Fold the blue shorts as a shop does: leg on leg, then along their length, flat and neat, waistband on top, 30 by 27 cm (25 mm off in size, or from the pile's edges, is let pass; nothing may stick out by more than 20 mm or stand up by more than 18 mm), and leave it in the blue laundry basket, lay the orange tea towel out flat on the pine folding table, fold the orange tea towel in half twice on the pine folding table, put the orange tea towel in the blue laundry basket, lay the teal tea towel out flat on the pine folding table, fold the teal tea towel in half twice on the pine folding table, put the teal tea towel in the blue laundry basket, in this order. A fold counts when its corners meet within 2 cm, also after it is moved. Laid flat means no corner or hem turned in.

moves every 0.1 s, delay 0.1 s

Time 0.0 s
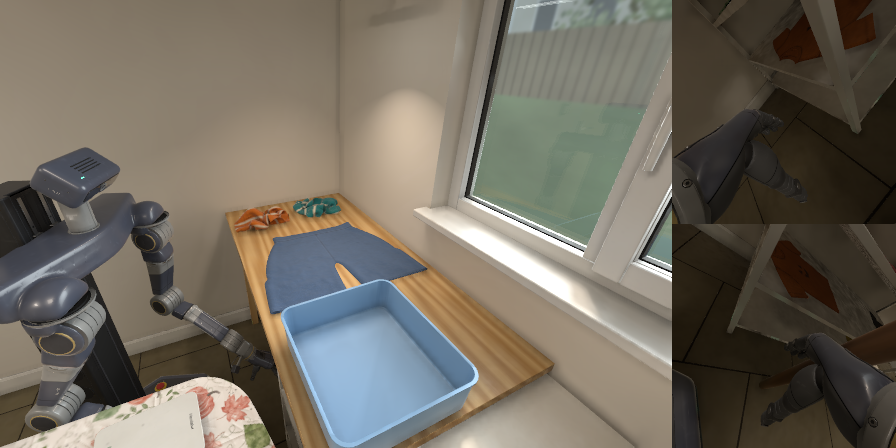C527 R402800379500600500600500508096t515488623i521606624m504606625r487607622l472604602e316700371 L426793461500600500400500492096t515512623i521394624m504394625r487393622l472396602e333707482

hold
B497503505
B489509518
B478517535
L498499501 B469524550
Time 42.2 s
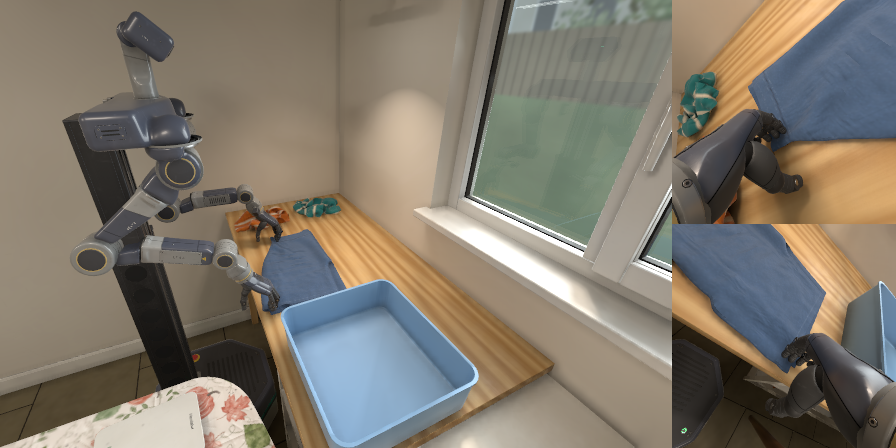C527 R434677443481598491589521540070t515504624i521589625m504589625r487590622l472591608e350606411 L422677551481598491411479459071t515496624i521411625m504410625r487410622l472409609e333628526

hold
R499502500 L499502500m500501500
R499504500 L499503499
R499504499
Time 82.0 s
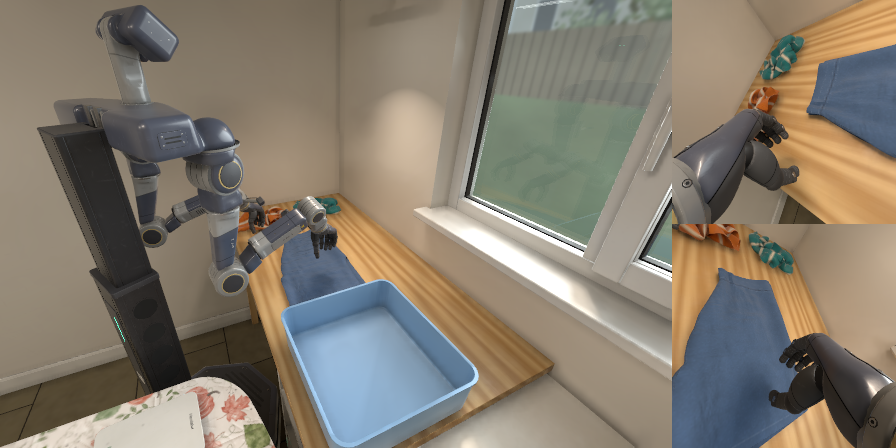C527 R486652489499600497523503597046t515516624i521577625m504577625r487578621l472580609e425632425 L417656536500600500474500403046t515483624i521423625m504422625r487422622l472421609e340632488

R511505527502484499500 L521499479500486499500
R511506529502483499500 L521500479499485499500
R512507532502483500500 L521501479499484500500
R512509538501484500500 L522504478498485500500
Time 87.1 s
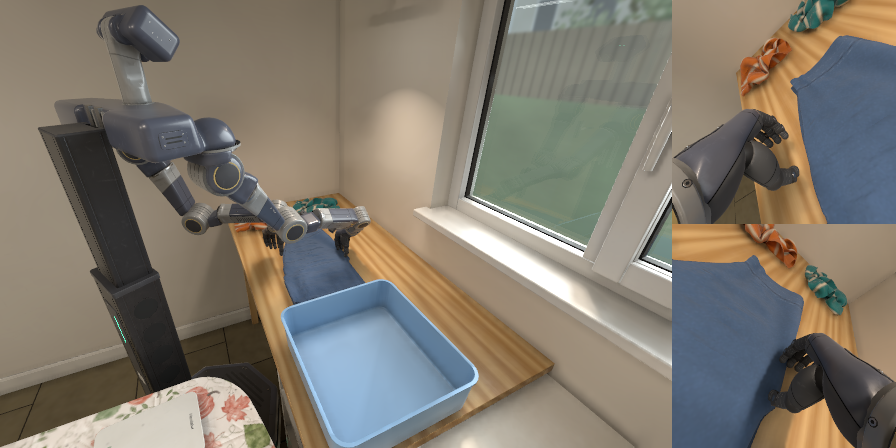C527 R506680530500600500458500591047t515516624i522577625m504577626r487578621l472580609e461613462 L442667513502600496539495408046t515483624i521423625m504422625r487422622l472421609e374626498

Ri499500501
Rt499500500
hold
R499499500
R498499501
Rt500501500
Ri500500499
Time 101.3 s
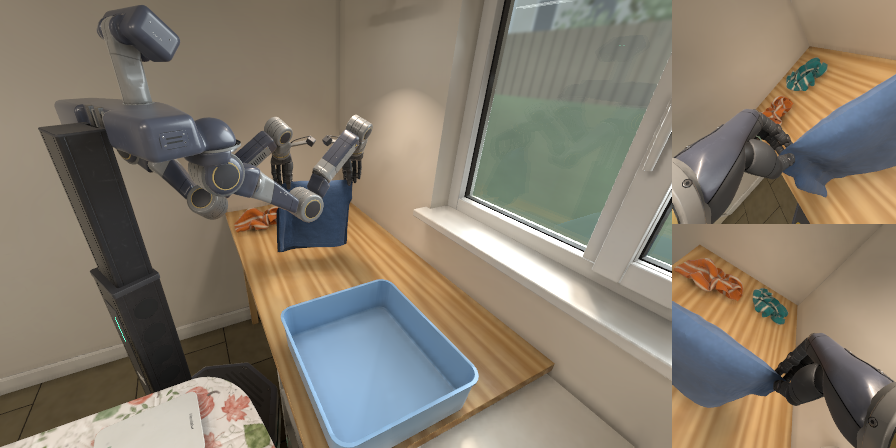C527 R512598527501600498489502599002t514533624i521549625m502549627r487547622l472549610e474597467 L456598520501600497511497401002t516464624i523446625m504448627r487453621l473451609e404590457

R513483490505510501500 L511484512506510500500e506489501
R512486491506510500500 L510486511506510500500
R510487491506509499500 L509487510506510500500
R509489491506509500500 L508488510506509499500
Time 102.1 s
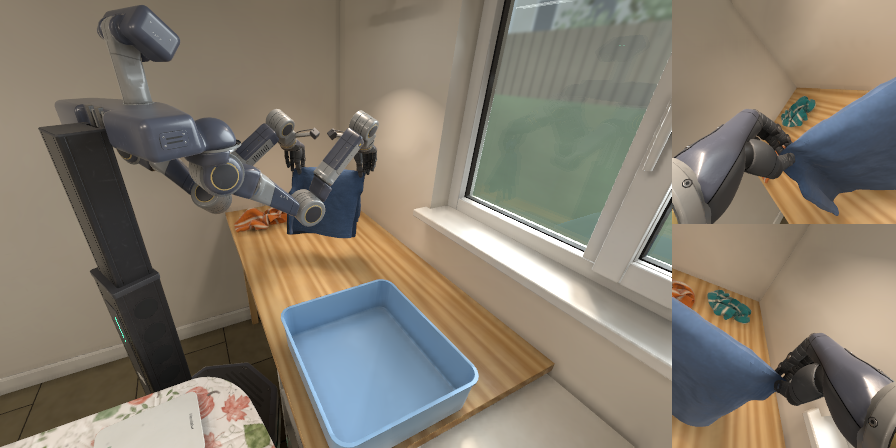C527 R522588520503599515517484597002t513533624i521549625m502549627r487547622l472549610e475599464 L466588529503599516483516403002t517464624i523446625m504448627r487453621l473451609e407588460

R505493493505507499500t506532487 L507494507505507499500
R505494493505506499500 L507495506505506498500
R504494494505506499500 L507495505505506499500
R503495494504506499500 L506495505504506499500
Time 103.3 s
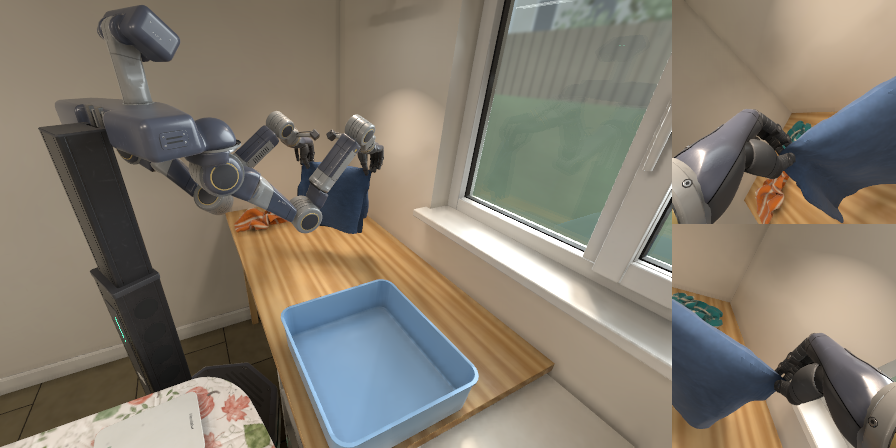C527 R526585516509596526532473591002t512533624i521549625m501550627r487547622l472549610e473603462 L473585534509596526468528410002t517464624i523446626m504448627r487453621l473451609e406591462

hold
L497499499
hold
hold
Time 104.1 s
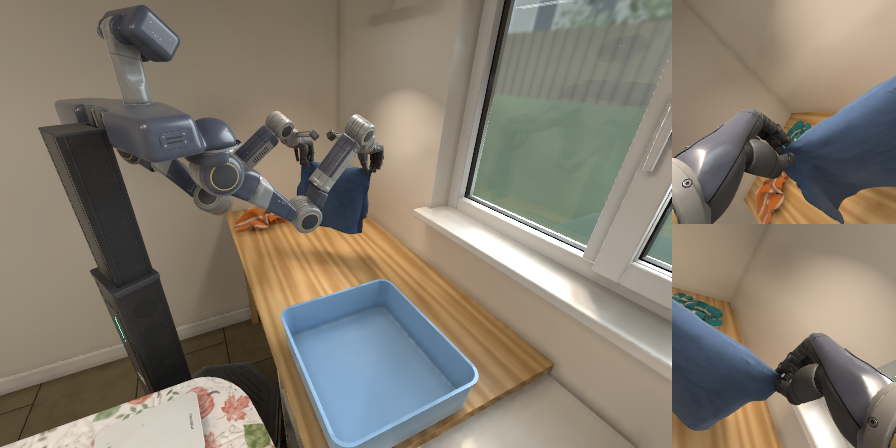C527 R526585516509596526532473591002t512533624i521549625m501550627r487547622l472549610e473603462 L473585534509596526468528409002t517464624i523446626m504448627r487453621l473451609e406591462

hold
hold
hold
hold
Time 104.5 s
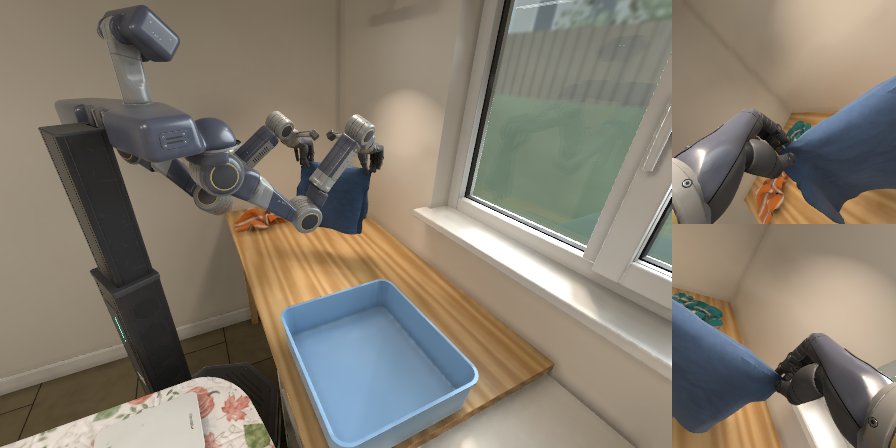C527 R526585516509596526532473591002t512533624i521549625m501550627r487547622l472549610e473603462 L473585534509596526468528409002t517464624i523446626m504448627r487453621l473451609e406591462

hold
hold
hold
hold
B500500498
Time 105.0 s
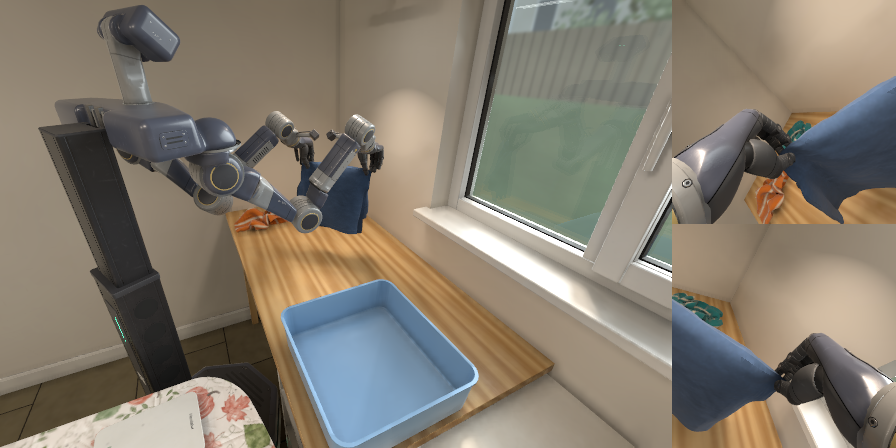C527 R526585516509596526532473591002t512533624i521549625m501550627r487547622l472549610e473603462 L473585534509596526468528409002t517464624i523446626m504448627r487453621l473451609e406591462

B500500492
R498498499 B499499481
L498498499 B499498470
B499498460
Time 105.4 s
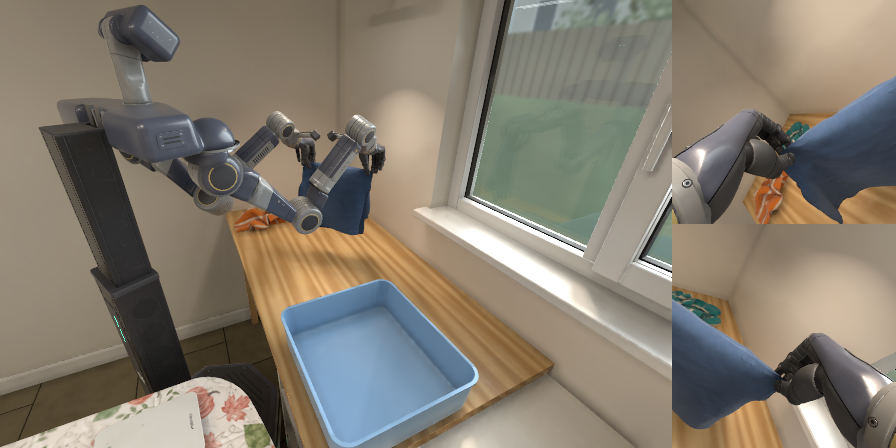C527 R529585510510596525535473590002t512533624i521549625m501550627r487547622l472549610e474603456 L476585530510596526464528411002t517464624i523446626m504448627r487453621l473451609e408591460

B499498451
B498497442
B497496435
B497496430
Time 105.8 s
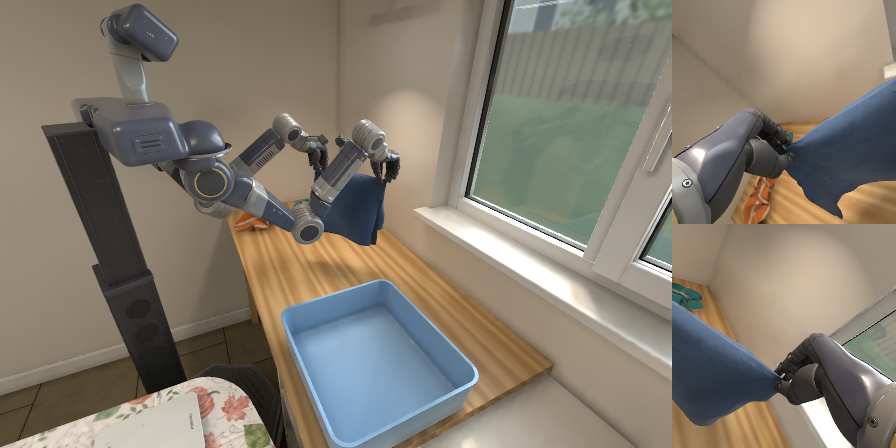C527 R538585486514596524547473584002t512533624i521549625m501550627r487547622l472549610e476603443 L488585514513596524453528416002t517464624i523446626m504448626r487453621l473451609e410591455

B498497427
B498497424
B497496423
B497496424
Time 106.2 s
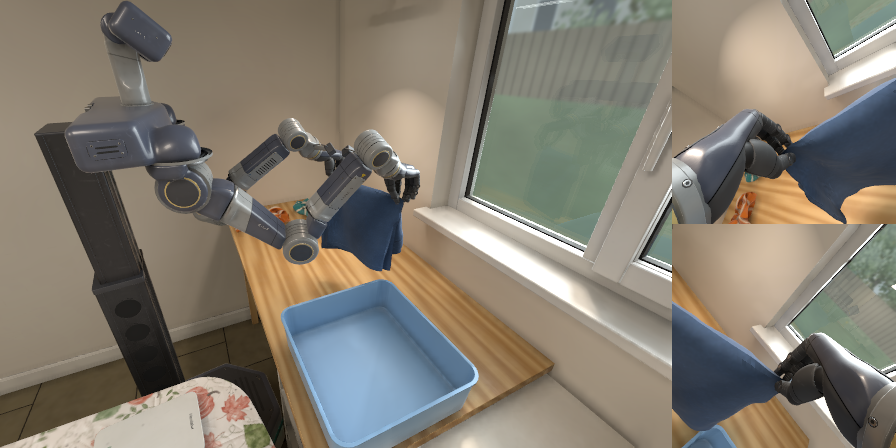C527 R544585441519596520567473569002t511533624i521549625m501550627r487547622l472549610e472603411 L503585480519596520433528431001t518464624i523446626m504449626r487453621l473451609e413591442

B497496426
B498496430
B498496436
B498497443
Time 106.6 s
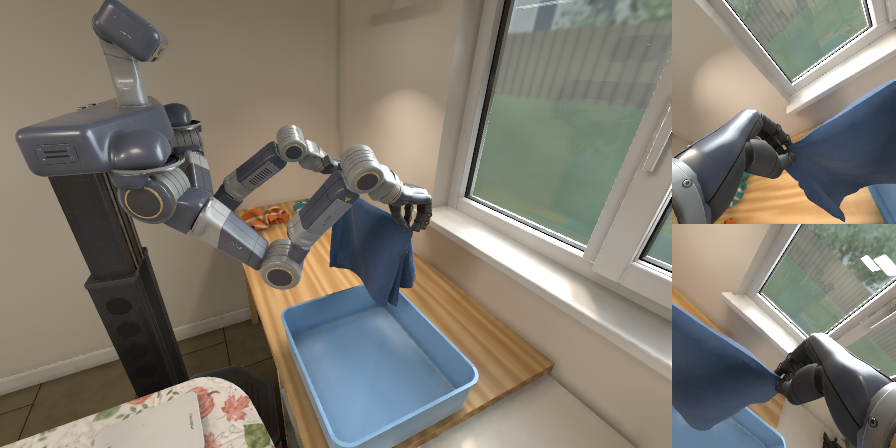C527 R540585401523596515581472552002t511533624i521549625m501550627r487547622l472549610e464603389 L509585448523596516419528448001t518463624i523446626m504449626r487453621l473451609e413591431

B498498451
B499498461
B499499471
B499499481
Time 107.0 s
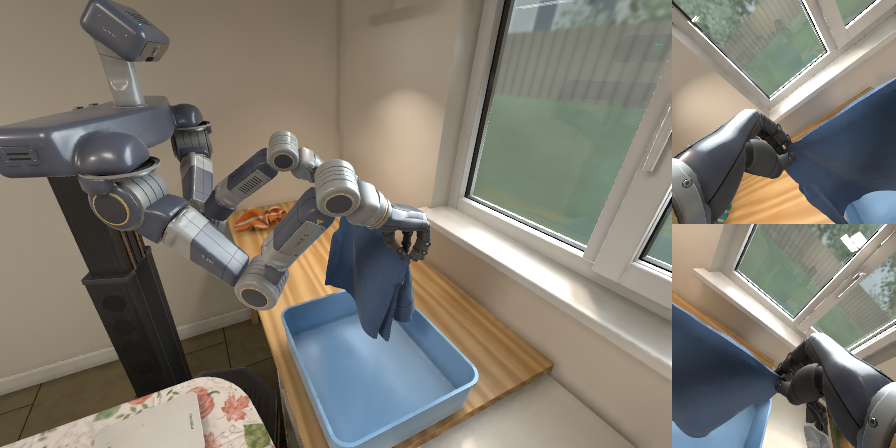C527 R533585377525596512587473541002t511533624i521549625m501550627r487547622l472549610e457603377 L509585428525596512413528460001t518463624i523446626m504449626r487453621l473451609e411591425

hold
hold
hold
hold
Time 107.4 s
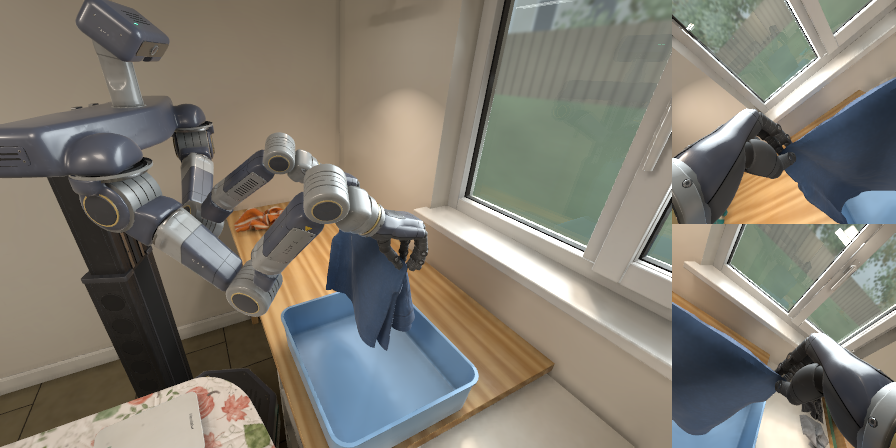C527 R532585373525596511588473539002t511533624i521549625m501550627r487547622l472549610e456603376 L509585425525596512412528462001t518463624i523446626m504449626r487453621l473451609e411591425

hold
hold
R498499501
hold
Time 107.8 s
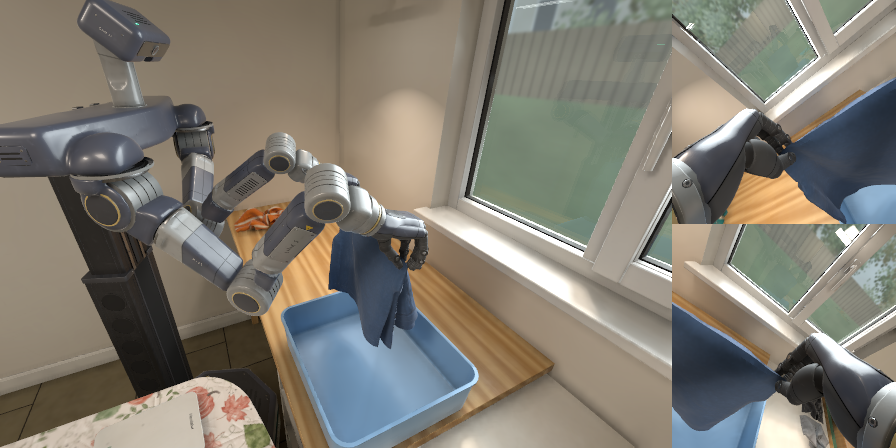C527 R532585373525596511588473539002t511533624i521549625m501550627r487547622l472549610e456603376 L509585425525596512412528462001t518463624i523446626m504449626r487453621l473451609e411591425

hold
hold
hold
hold
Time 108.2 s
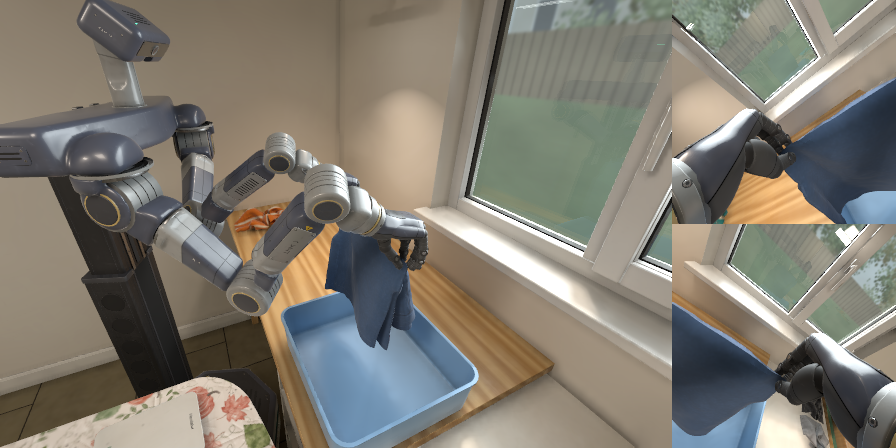C527 R532585374525596511588473539002t511533624i521548625m501550627r487547622l472549610e456604376 L509585425525596512412528462001t518463624i523446626m504449626r487453621l473451609e411591425

hold
hold
hold
hold
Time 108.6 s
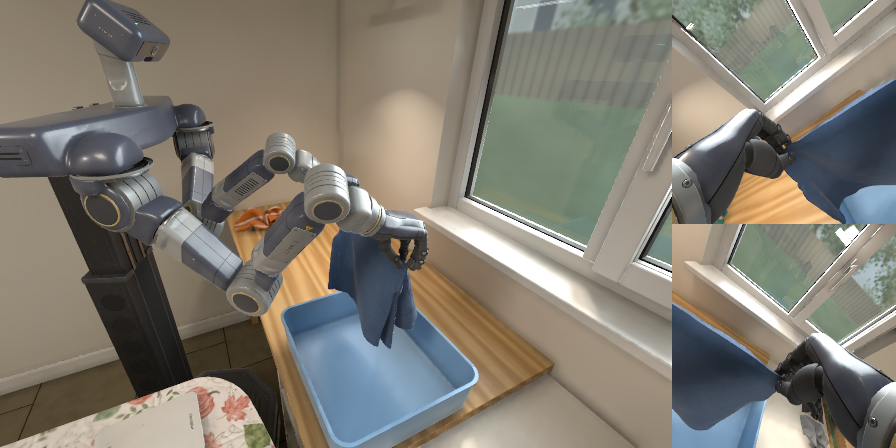C527 R532585374525596511588473539002t511533624i521548625m501550627r487547622l472549610e456604376 L509585425525596512412528462001t518463624i523446626m504449626r487453621l473451609e411591425

hold
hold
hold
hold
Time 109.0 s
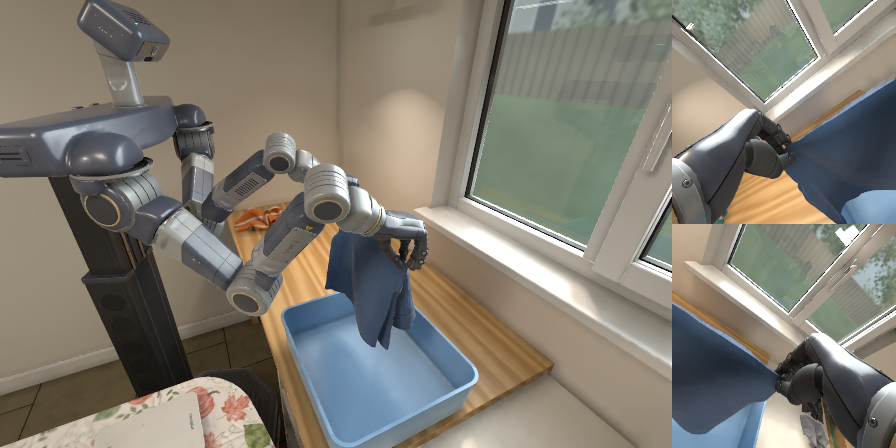C527 R532585374525596511588473539002t511533624i521548625m501550627r487547622l472549610e456604376 L509585425525596512412528462001t518463624i523446626m504449626r487453621l473451609e411591425

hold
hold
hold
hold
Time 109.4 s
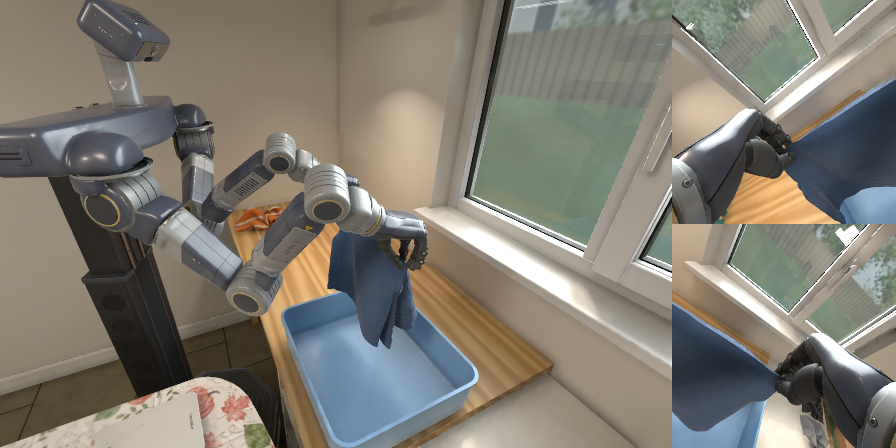C527 R532585374525596511588473539002t511533624i521548625m501550627r487547622l472549610e456604376 L509585425525596512412528462001t518463624i523446626m504449626r487453621l473451609e411591425

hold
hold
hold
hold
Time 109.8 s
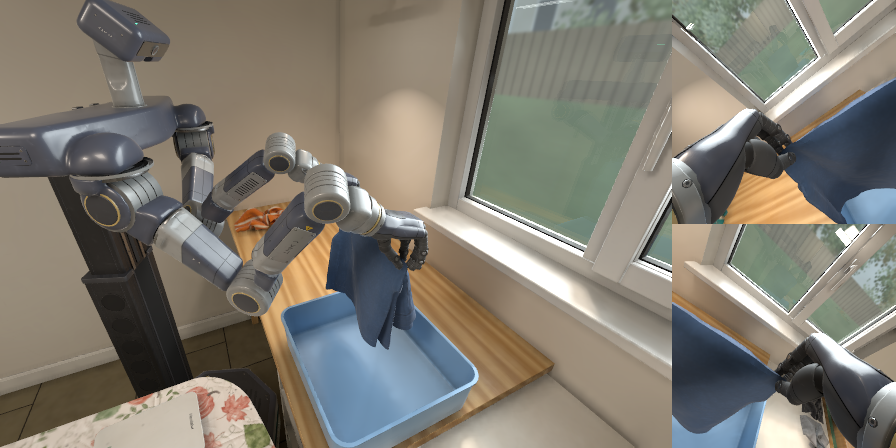C527 R532585374525596511588473539002t511533624i521548625m501550627r487547622l472549610e456604376 L509585425525596512412528462001t518463624i523446626m504449626r487453621l473451609e411591425

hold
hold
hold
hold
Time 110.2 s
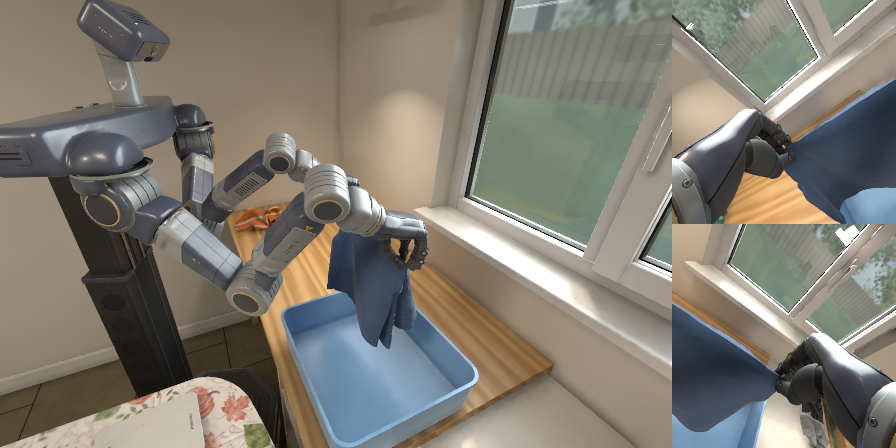C527 R532585374525596511588473539002t511533624i521548625m501550627r487547622l472549610e456604376 L509585425525596512412528462001t518463624i523446626m504449626r487453621l473451609e411591425

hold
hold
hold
R505497502500500499500 L505498503500500499500
R511496504501500497500 L511497504501500497500
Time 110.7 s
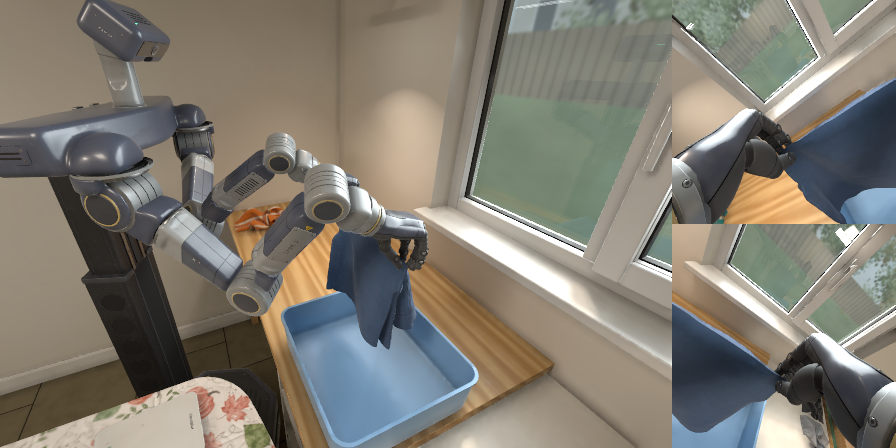C527 R532585374525596511588473539002t511533624i521548625m501550627r487547622l472549610e456604376 L509585425525596512412528462001t518463624i523446626m504449626r487453621l473451609e411591425

R515497505502500496500 L515497505502500496500
R517497505502500496500 L516497505502500496500
R518496506502499496500 L518496506501499496500
R519496506502499496500 L519496506501499496500
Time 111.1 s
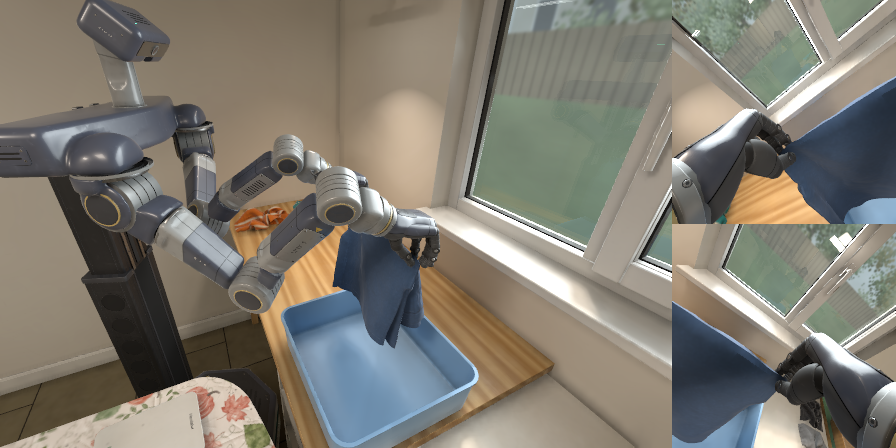C527 R539584375530595513587468538002t511533624i521548625m501550627r487547622l472549610e457602376 L515584427530594514413533462001t518463624i523446626m504449626r487453621l473451609e415590426

R520497506502500495500 L520497507502500496500
R521497507502500495500 L521498507502500495500
R523497507502500495500 L523498507502500494500
R524497508502500494500 L524497508502500494500e514496506
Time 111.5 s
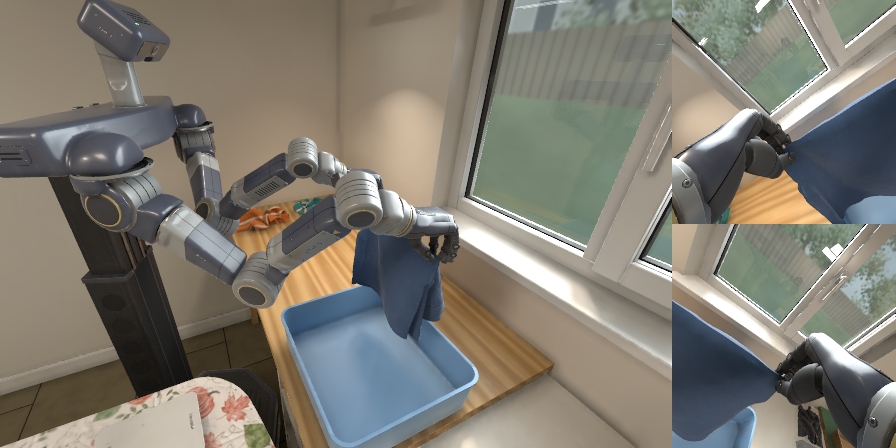C527 R550583378536592517584460538002t511533624i521549625m501550627r487547622l472549610e460599377 L527583429536592517417540462001t518463624i523446626m504449626r487453621l473451609e423590429

R525498508503500493500 L525498509502500494500
R526499508503500493500 L526499509503500494500
R528499510503500493500 L528500510503500493500
R530499511503500492500 L530500511503500492500
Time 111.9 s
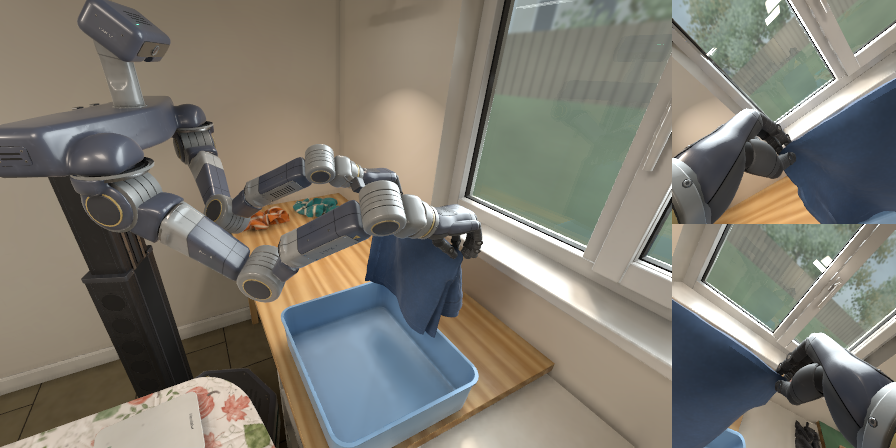C527 R563583381544587520579451537002t511533624i521549625m501550627r487547622l472549610e462595379 L540583432544587521420549464001t518463624i523446626m504449626r487453621l473451609e430588433

R531501512504500492500 L530501512503500492500
R530502512504501492500 L530502512504500492500
R527502511503501492500 L528503511504500492500
R524504509503500492500 L524504510503500492500
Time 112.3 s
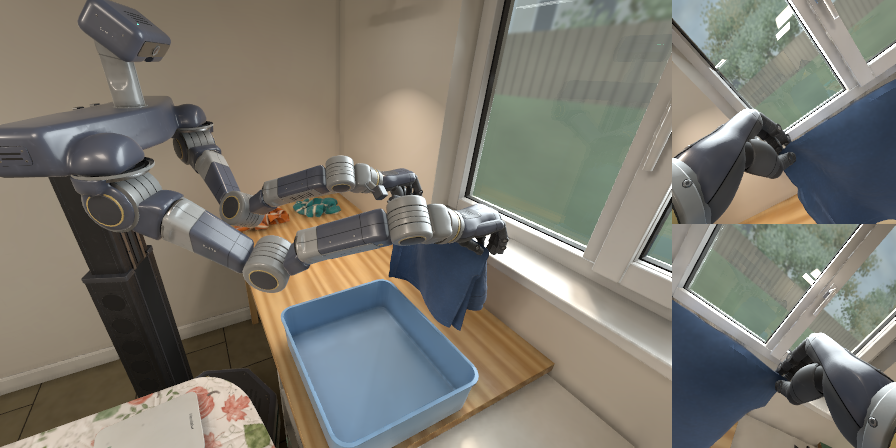C527 R578584386554581525573441533001t511533624i521549625m501550627r487547622l472549610e465590380 L554584437554580525427559467001t518463624i523446626m504449626r487453621l473451609e438588440

R519510506503500493500 L519510507503500493500
R513519504503501494500 L514518505502500494500
R506526502 L506527503
R500531500500500498500 L499532501e499509507
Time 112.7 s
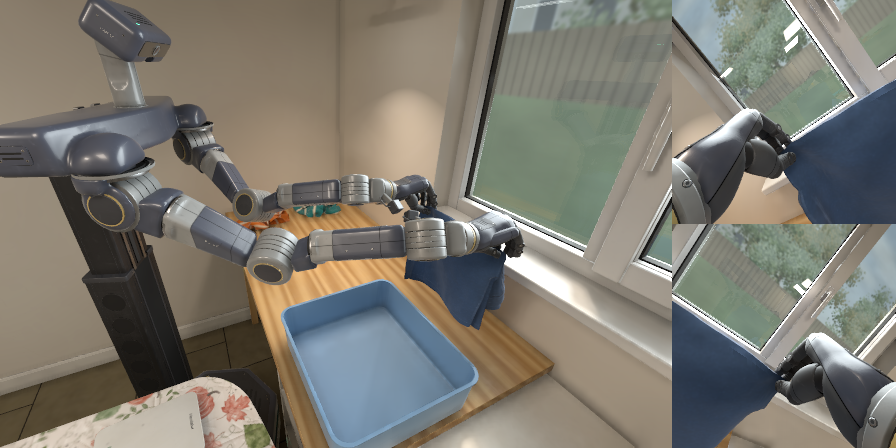C527 R587591388561574528568433531001t511533624i521549625m501550628r487547622l472549610e466589381 L563590439561574528433567469001t518463624i523446626m504449626r487453621l473451609e442590446

R493529497 L493531497e495510502
R487526494499500501500 L487525494500500501500
R481518491498500504500 L481518492499500503500
R476511489498500505500 L477512490497500505500
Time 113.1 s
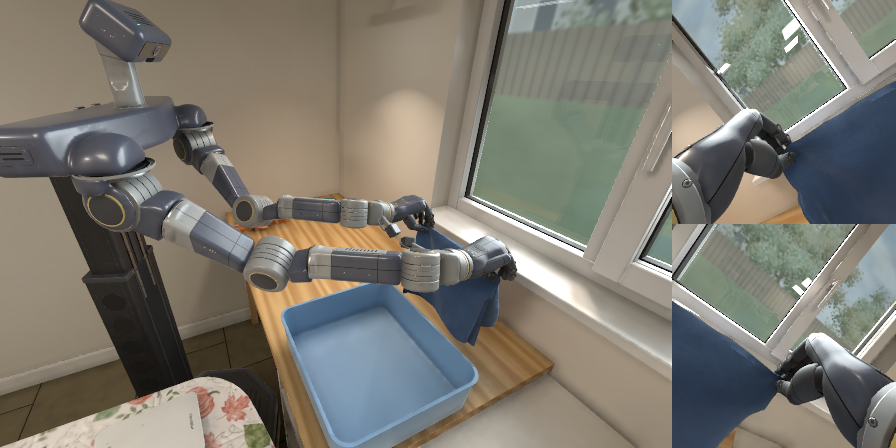C527 R585602386561574527568433531001t511533624i521549625m501550628r487547622l472549610e463594381 L561602438560575528432567469001t518463624i523446626m504449626r487453621l473451609e439594446

R473507488498500505500 L473508488497500506500
R472506488497500505500 L471506487498500505500
R472507488497500505500 L472507488498500505500
R473507488498500505500 L474507489498500505500
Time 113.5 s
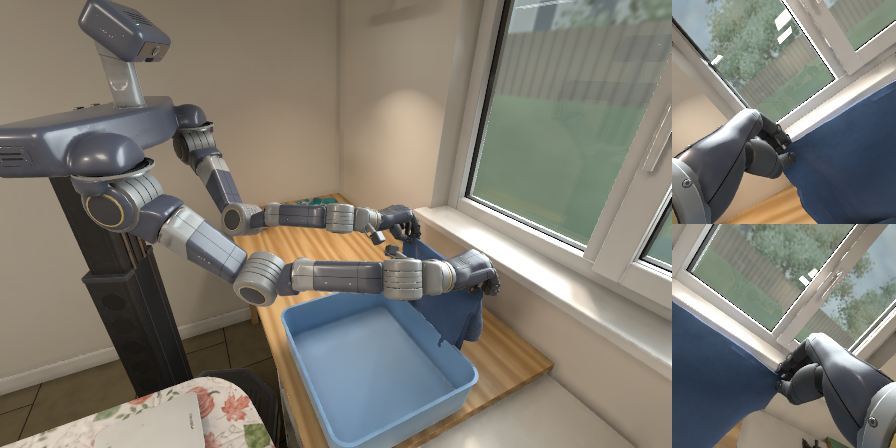C527 R572608380554580524573441534001t511533624i521549625m501550627r487547622l472549610e456605380 L549608431554580525427559467001t518463624i523446626m504449626r487453621l473451609e429600441

R476507489498500505500 L476507489498500505500
R479508490498499505500 L478508490497500505500
R480509491497499505500t507532487 L480508491497500505500
R481508491497500505500 L481508492498500505500e490500493
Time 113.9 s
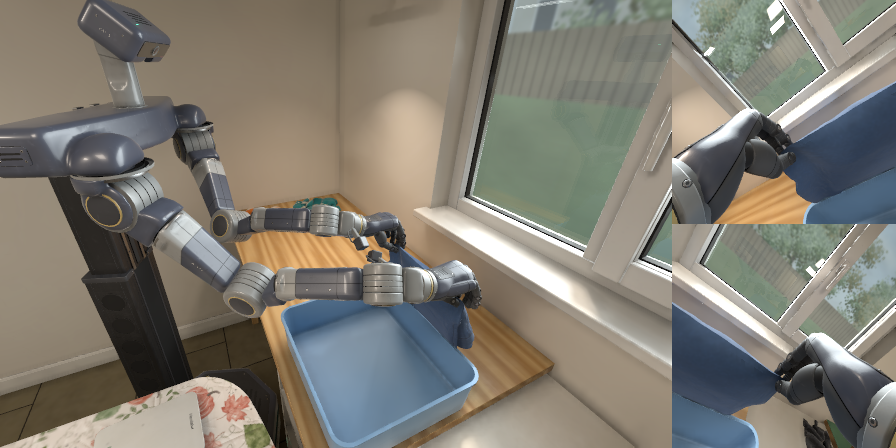C527 R562612375548585522577447536001t511533624i521549625m501550627r487547622l472549610e451610378 L539612426548585521422552464001t518463624i523446626m504449626r487453621l473451609e423603439

R482507492498500505500 L482508493498500504500
R484507493498500504500 L484508493498500504500
R486507494498500504500 L485508494499500504500
R488506495499500503500 L487505495499500503500
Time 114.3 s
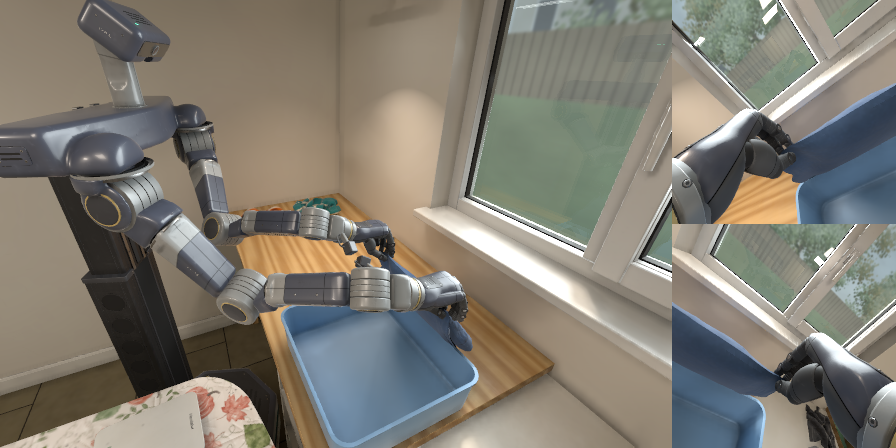C527 R555616371542589519581454537001t511533624i521549625m501550627r487547622l472549610e448612377 L531616423542589519419546463001t518463624i523446626m504449626r487453621l473451609e419604437

R492502497 L492503498
hold
hold
R499499501
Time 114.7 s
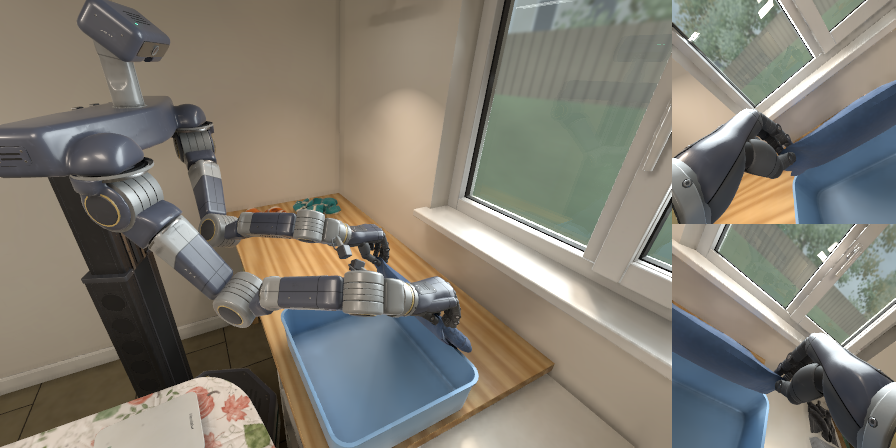C527 R553618370540590518582456537001t511533624i521549625m501550627r487547622l472549610e447613377 L529618422540590518418544463001t518463624i523446626m504449626r487453621l473451609e418604437

hold
hold
hold
R498498500
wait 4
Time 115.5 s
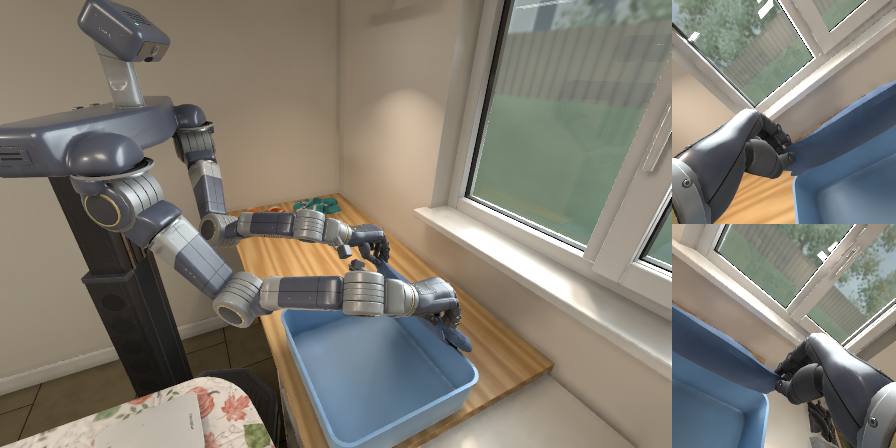C527 R553618370541590518582456537001t511533624i521549625m501550627r487547622l472549610e447613377 L529618421540590518418544463001t518463624i523446626m504449626r487453621l473451609e418604437

R495503499499500502500 L495503499499500501500
R491507497498500503500 L491507497498500502500
R488510495498500503500 L488510495498500503500
R487511495499500503500 L487511495499500504500
R487512495499500503500 L487513495499500504500
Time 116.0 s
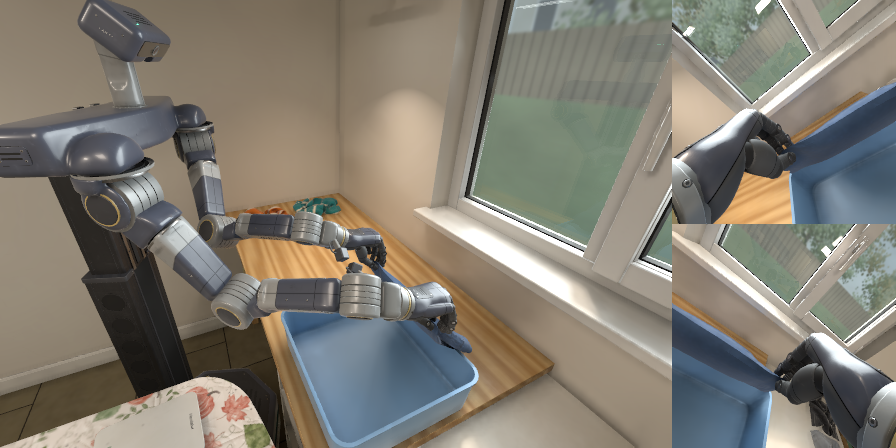C527 R549622368537592516583460538001t511533624i521549625m501550627r487547622l472549610e445615377 L525622419537592516417540462001t518463624i523446626m504449626r487453621l473451609e415605437

R486514494498500504500 L486515494498500504500
R485516493497499505500 L485516494498500504500
R484517493498499505500 L484517494498500504500
R484518493498500504500 L484518493497500505500
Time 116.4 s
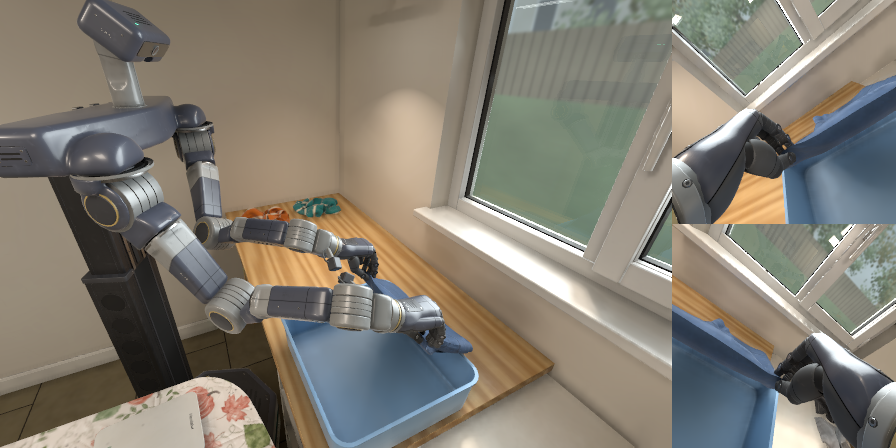C527 R543629365531594514585466539001t511533624i521549625m501550627r487547622l472549610e441618376 L519629417531594514414534461001t518463624i523446626m504449626r487453621l473451609e412607437

R484518493498500504500 L484518493497499505500
R483519493498500504500 L483519493498500504500e492502499
R483520493498500504500 L482521493498500504500e491503499
R483521493498500504500 L483521493498500504500e493503501
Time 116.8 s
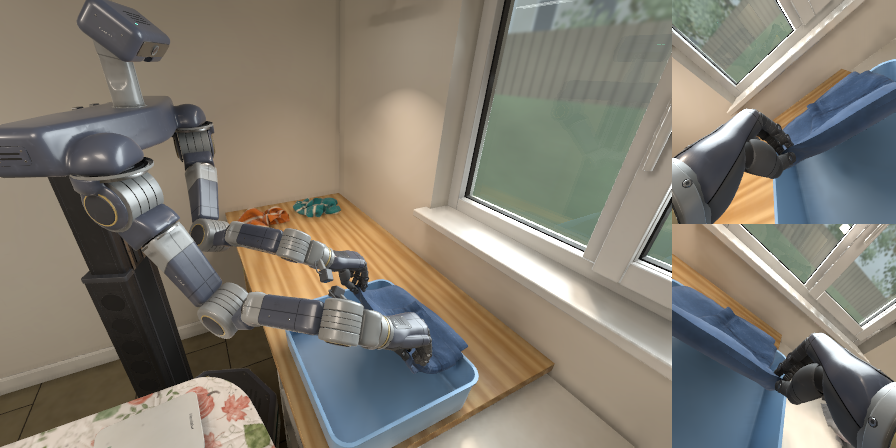C527 R536638361525596512587472540001t511533624i521548625m501550627r487547622l472549610e437621376 L512638413525596511412527460001t518463624i523446626m504449626r487453621l473451609e408609437

R483521493498500505500 L483521494498500504500e494503501
R484520494497500504500 L484521494498500504500
R484521494497500504500t507533486 L484521493498500504500
R484521493498500504500 L484521494498500504500
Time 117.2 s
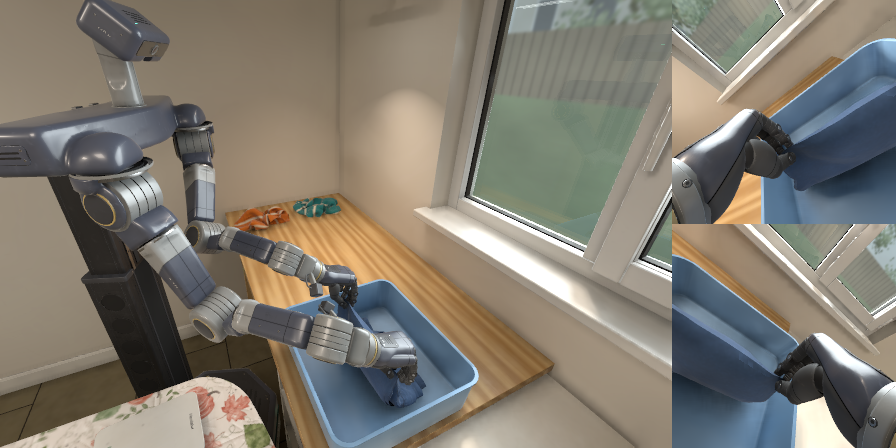C527 R529648358519598508589479541001t511533624i521548625m501550627r487547622l472549610e432623376 L505648409519598508411520459001t518463624i523446626m504449626r487453621l473451609e405611438

R485521494498500504500 L484521495498500504500
R486520495498500504500 L485520495498500504500
R486519495498500504500 L487519495498500504500
R487518495498500504500 L488518496498500503500
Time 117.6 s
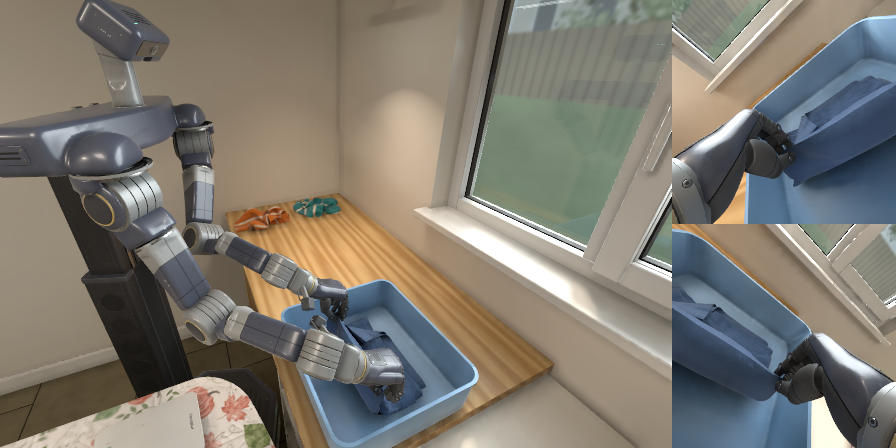C527 R522657355513599506590486541001t511533624i521548625m501550627r487547622l472549610e428625376 L498657407513599505410514459001t518463624i523446626m504449626r487453621l473451609e403612440

R489518496498500503500 L488518496499500503500
R490516496498500503500 L489517496499500503500
R490515497499500503500 L491515497498500503500
R491513497499500503500 L492513497498500503500
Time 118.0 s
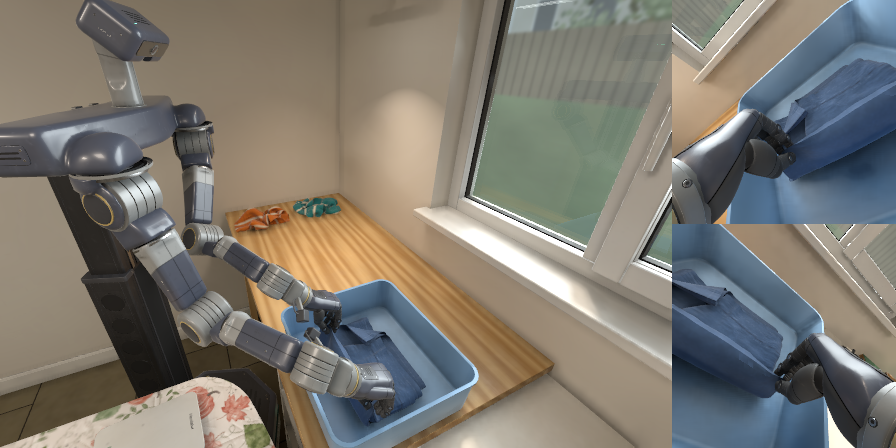C527 R517665353508600503591492541001t511533624i521548625m501550627r487547622l472549610e426626376 L494666404508600504409509458001t518463624i523446626m504449626r487453621l473451609e402613440

R493511498499500502500 L493511498499500503500
R496506499499500501500 L495506499
hold
L499499501
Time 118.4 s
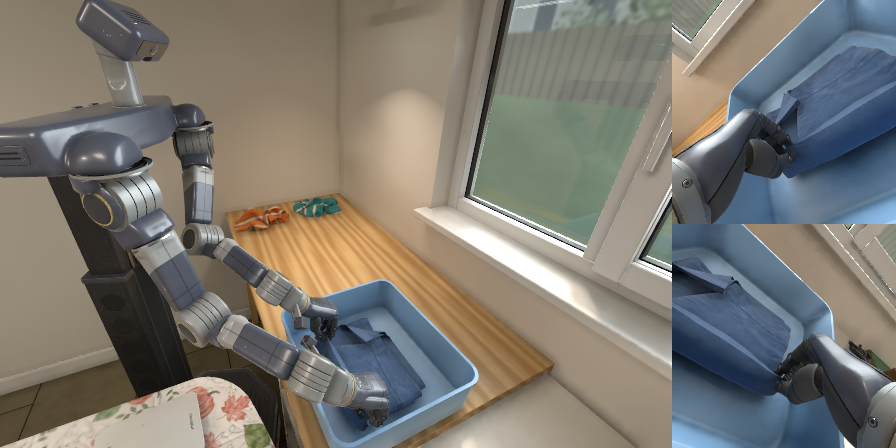C527 R515670352505600502591495542001t511533625i521548625m501550627r487547622l472549610e425627376 L491670403505600502409505458001t518463624i523446626m504449626r487453621l473451609e402613440

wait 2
R499499501
hold
R500500501 L500500501
hold
R499499501
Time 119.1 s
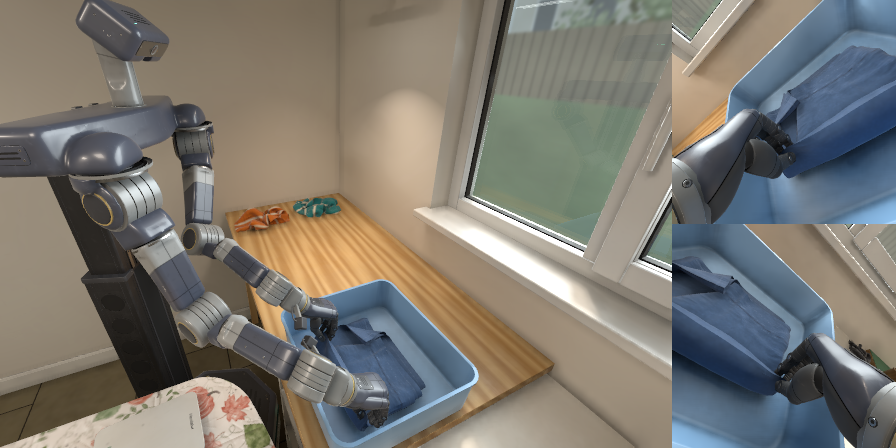C527 R515670352505600502591495542001t511533625i521548625m501550627r487547622l472549610e425626376 L492670403504600502409505458001t518463624i523446626m504449626r487453621l473451609e403613440

hold
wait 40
R500498501 L499498501
R501493502500500499500 L501493501500500499500
R502487503 L502487502
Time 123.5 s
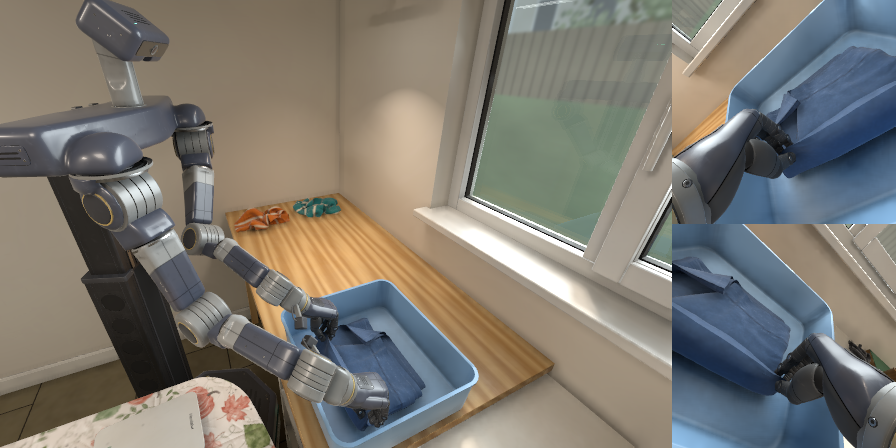C527 R516669352506600502591494542001t511533625i521548625m501550627r487547622l472549610e425626376 L492669403505600502409506458001t518463624i523446626m504449626r487453621l473451609e403613440

R504483503501500498500 L504483503501500498500
R505481504 L505481504501500497500e499497496
R506479504501500498500 L506479505501500497500e499497495
R508478505502500497500 L507478505501500497500
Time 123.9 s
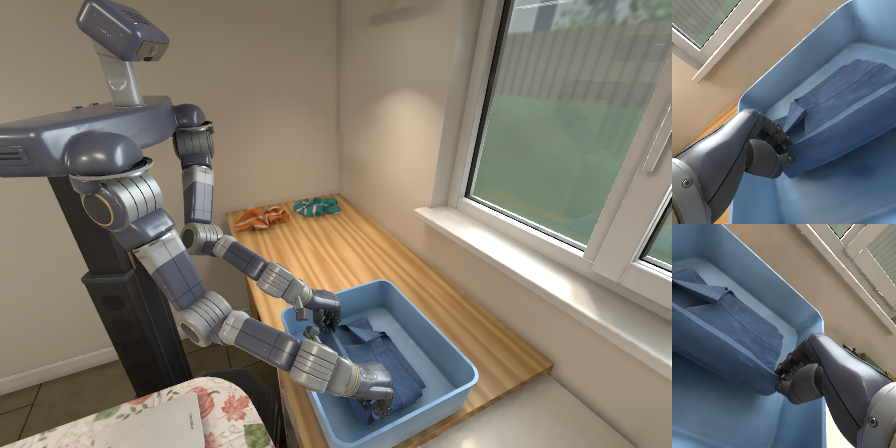C527 R518661353508600503591491541001t511533624i521548625m501550627r487547622l472549610e427626376 L495661405508600504410509458001t518463624i523446626m504449626r487453621l473451609e402612439

R510477506502500497500 L510478506502500497500
R511477507502500496500e511495502 L511478507502500497500
R512478508502500496500 L513478508502500496500
R514477508502500496500 L514478509502500495500
